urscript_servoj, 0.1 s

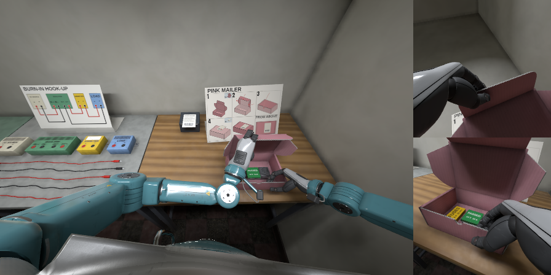R joints 35 73 -76 112 47 -10 60, 370 -235 944, -6 57 -82, 99 12 0, 16, tips 15 31 125, 21 62 125, 4 62 126. L joints 42 6 -89 94 -68 -70 110, 454 -128 1121, 84 -44 -33, -39 -5 -92, 0, tips 16 -44 123, 20 -56 126, 5 -56 126. Torso joints 444. Base. Head 6 48. Camera 107 9 1499, 67 7 -74, 11 -99 0
servoj([0.6137, 1.2706, -1.3271, 1.9495, 0.8213, -0.1756, 1.0494]) # right
rq_move(213) # right
set_thumb([0.015, 0.031, 0.125]) # right
set_index([0.021, 0.062, 0.125]) # right
set_middle([0.004, 0.062, 0.126]) # right
servoj([0.7400, 0.1034, -1.5558, 1.6457, -1.1877, -1.2212, 1.9211]) # left
rq_move(255) # left
set_thumb([0.016, -0.044, 0.123]) # left
set_index([0.020, -0.056, 0.126]) # left
set_middle([0.005, -0.056, 0.126]) # left
set_torso([0.444])
set_base([0.000, 0.000, 0.0000])
set_head([0.1062, 0.8386])

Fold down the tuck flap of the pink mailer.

servoj([0.6179, 1.2707, -1.3303, 1.9490, 0.8257, -0.1758, 1.0467]) # right
rq_move(212) # right
servoj([0.7334, 0.0781, -1.6228, 1.4761, -1.3957, -1.2553, 2.0628]) # left
set_thumb([0.016, -0.057, 0.118]) # left
set_index([0.020, -0.039, 0.118]) # left
set_middle([0.005, -0.046, 0.122]) # left
set_base([0.000, 0.000, -0.0001])
set_head([0.1037, 0.8396])
